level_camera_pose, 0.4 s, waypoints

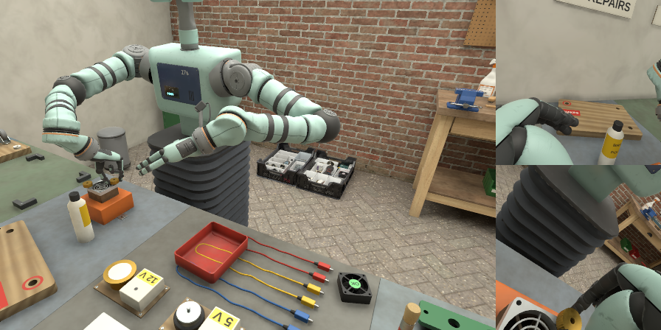R -378 443 754, 0 100 0, 74 -1 67, 11, tips 14 24 104, 12 56 106, 5 38 53. L -212 326 649, -71 58 41, 50 0 87, 81, tips 13 10 103, 18 -89 104, 3 -89 105. Base. Camera 544, 1 45 89, 100 -3 0
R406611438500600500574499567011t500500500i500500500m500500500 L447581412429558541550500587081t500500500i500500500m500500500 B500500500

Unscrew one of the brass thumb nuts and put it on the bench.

R405611439499600501600501504015t500497500i500504500
